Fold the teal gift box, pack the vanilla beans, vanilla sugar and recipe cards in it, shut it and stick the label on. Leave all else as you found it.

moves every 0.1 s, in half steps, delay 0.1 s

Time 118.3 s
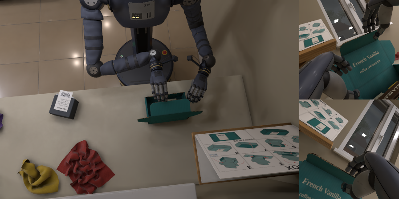C576 R522758318517552416502415448027t515527624i521569625m504568625r488568621l472569609e434769360 L559781325457561434510576564043t515486624i521428626m504428626r487427622l472426609e578800444

R458482483516496488500i500498500e453488498 L535478486529492521500t500490501i500505500m500505500r500505500l500504500
R455484481518496486500e449492502 L535478483529490521500t500501500i500501499m500501499
R455488478519494485500e446492505 L536478481529490521500t501497499i500505499m500503499
R452490475521494484500e442488507 L533478482531492523500t500496500i500501500m500501500
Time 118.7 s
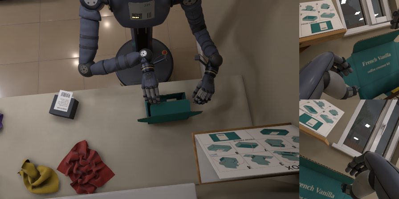C576 R513755314525561425497423437026t515526624i521568625m504568625r488568621l472570609e423766360 L567776322450567444494561579033t515481624i521433625m504432625r487432622l472430609e581799436

R451492474523494483500 L535478480529492521500t500493499i500501500m500501500
R451498471525492482500 L533480479529492521500t500489498i500503499m500502499
R452502470526492480500 L532480477528492520500t500498500i500499500m500499500
R452506470529492480500 L527482476526492519500t500497500i500501500m500501500
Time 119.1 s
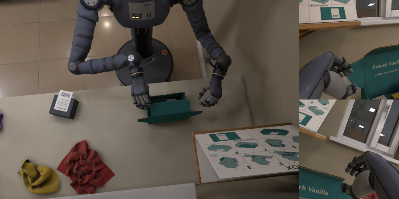C576 R503755308538569438491436423026t515526624i521568625m504568625r488568621l472570609e410764363 L573772318442569456481541589021t515471623i521435624m504434624r487432622l472430609e587795425

R455508469530492479500e443482518 L523484475525492517500t501494499i500503500m500502500
R459512468529492477500e446480518 L517488475523494516500t500502501i500498501m500499501
R462514468529492477500 L514488475520494513500i500497501
R466518469530492479500 L510490477519496512500
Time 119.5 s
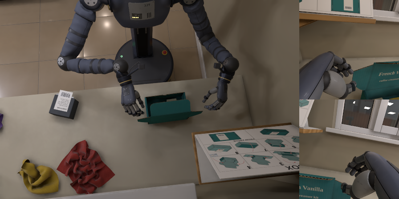C576 R495758302553573457488457411026t515526624i521568625m504568625r488568621l472570609e399760367 L577769313435568465472522594023t515472624i521434625m504433626r487432622l472430609e591791416

R470520470529492480500 L507490477516496512500m500499500
R475522471529492480500 L503492479515496511500
R476522473530492479500 L502494480513496509500
R479524473529490477500 L499494480512496508500
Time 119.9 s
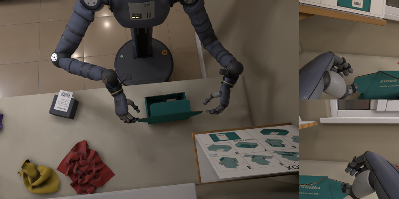C576 R490762297566572477489480403026t515526624i521568625m504568625r488568621l472570609e393758370 L578768308431566471469509595026t515474625i521433626m504432626r487432622l472430609e592787408

R482524472527492479500 L496494480512496508500
R485522478525494482500 L495498485510498507500
R491516483518496486500 L497500489507498504500
R497510492510498492500 L500498494
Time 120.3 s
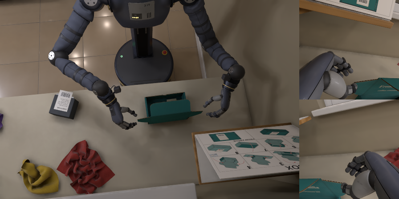C576 R487766292576565493492498400026t515526624i521568625m504568625r488568621l472570609e392756370 L577767305428564474466500594026t515474625i521433626m504432626r487432622l472430609e592785404

hold
L500500500
hold
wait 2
R516516509t500504500i500497500m500496500r500496500l500495500 L480514504t500498500i500501500m500501500r500505500l500505500
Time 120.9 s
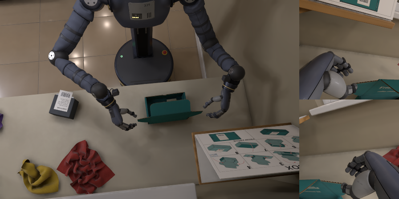C576 R487767292576564494492500400026t515526624i521568625m504568625r488568621l472570609e392757370 L577767305428565474466500594026t515474625i521433626m504432626r487432622l472430609e592784404

R530530517 L463528504t500492498i500504499m500502499r500507500l500507500e471524511
R533532514t500504500i500497500m500496500l500495500 L460532502t500496500i500504500m500504500r500503500l500503500e469524510
R527524506t500504500i500497500m500496500r500496500l500495500 L470524497499500501500t500496500i500505500m500505500r500506500l500505500
R517514502i500497500m500496500r500496500l500495500 L483514498i500504500m500505500r500505500l500505500
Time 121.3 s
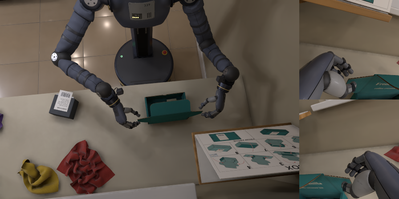C576 R493772295576564494492500400019t515530624i521564625m504563625r488564621l472565609e396761370 L571772305428564474466500594018t515469624i521436625m504435625r487437622l472435609e587789405

R507504501500502500500t500503500i500497500m500496500l500495500 L494506500500498500500t500496500i500505500m500505500r500506500
R503500500500514500500t500504500i500496500m500496500r500496500l500495500e506506500 L499500499499488499500t500496500i500505500m500505500r500506500l500505500
R501500499497526500500m500496500r500496500l500495500 L497500497497476500500t500496500i500505500m500505500r500506500l500505500
R501500499497532500500t500504500i500496500m500496500r500496500l500495500 L496500499497468500500t500496500i500505500m500505500r500501500l500505500
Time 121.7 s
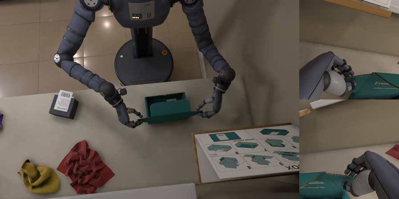C576 R495773294576564489486500401010t515534624i521560625m504558625r488559621l472558609e398763370 L570773304430564469461501592008t515465624i521442626m504441625r487444622l472442609e584791407

R503500503499532499500t500504500i500496500m500496500r500496500l500496500 L496500502500466500500t500501500i500505500m500505500l500504500
R505498510501532499500t500499500i500496500m500496500r500501500 L492500509501466501500i500505500m500505500l500503500
R507498520504532501500i500496500m500501500 L488500516504468501500t501494498i500503499m500501499r501504499l500503500
R511498529504532501500i500496500m500501500 L481498526504470501500t502484495i500505497m500502498r501504498
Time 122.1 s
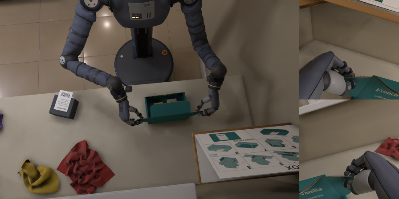C576 R494773295571564471463499407005t515535625i521556625m504555626r488559622l472553609e404769370 L569773305439564453439501580004t514466625i521448626m504447626r487442623l472447609e577795410

R516498539504530501500i500496500 L475498534504472501500t503476491i499508495m500503497r501506498
R523500546506524500500t501505499i500499500m500498500l500499500e542518492 L469500537506474500500t503477491i499508496m500505497r501507497e475514518
R528502547506520500500t502514496i500496498m500496498 L463502537506478500500m500506497e495508520
R533504544501516501500t502521492i499492496m500494497r500496499 L459504533501484501500t504480492e504506522
